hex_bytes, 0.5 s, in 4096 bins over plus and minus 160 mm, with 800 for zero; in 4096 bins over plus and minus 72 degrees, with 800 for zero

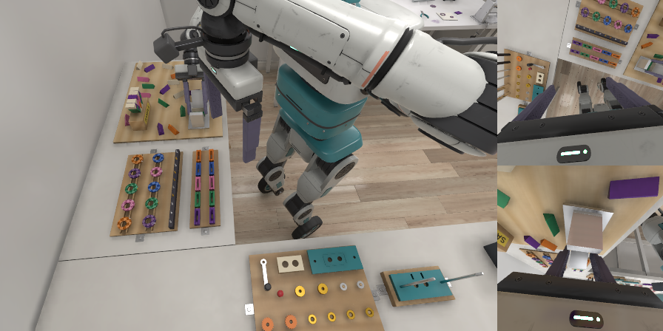R -181 633 676, 7 71 -70, 100 0 10, 49. L -27 364 329, 0 100 0, -52 0 86, 128. Base. Camera 1532, 2 83 56, 100 -2 0

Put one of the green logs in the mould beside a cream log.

8008008007FB8007FB838800800800800800800000800800800
